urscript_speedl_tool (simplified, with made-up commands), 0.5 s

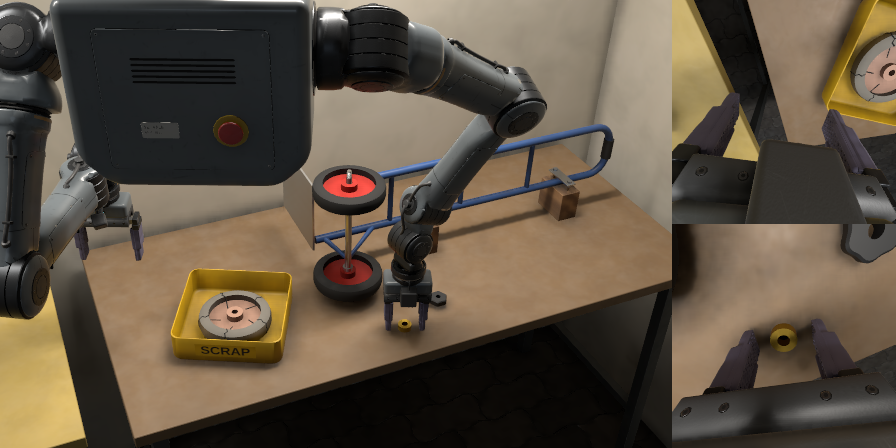R 147 1226 1370, 0 100 0, 100 0 0, 58. L -426 1026 1347, 0 100 0, 100 0 -1, 94. Base. Camera 1242, 0 58 81, 100 0 0

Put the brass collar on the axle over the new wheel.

right: speedl(in_tool([0.001, 0.000, 0.002, 0.00, 0.00, 0.00]), a=5)
right: rq_move(254)
left: speedl(in_tool([0.000, 0.000, 0.000, 0.00, 0.00, 0.00]), a=5)
left: rq_move(0)
set_base([0.000, 0.000, 0.000])
